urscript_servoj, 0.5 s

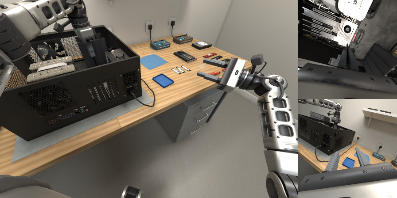R joints 35 15 -7 81 -83 69 -93, 567 -83 167, 32 95 0, 82 -28 51, 50. L joints 99 39 -92 37 -90 94 141, 588 429 155, 6 2 -100, 59 81 5, 8. Torso joints 344. Camera 117 20 408, 68 18 -71, 25 -97 0
servoj([0.6125, 0.2606, -0.1208, 1.4210, -1.4426, 1.1980, -1.6313]) # right
rq_move(138) # right
servoj([1.7227, 0.6781, -1.6009, 0.6390, -1.5734, 1.6436, 2.4690]) # left
rq_move(237) # left
set_torso([0.344])

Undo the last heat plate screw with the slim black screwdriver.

servoj([1.7483, 0.6674, -1.5988, 0.6164, -1.5732, 1.6724, 2.4220]) # left
rq_move(255) # left
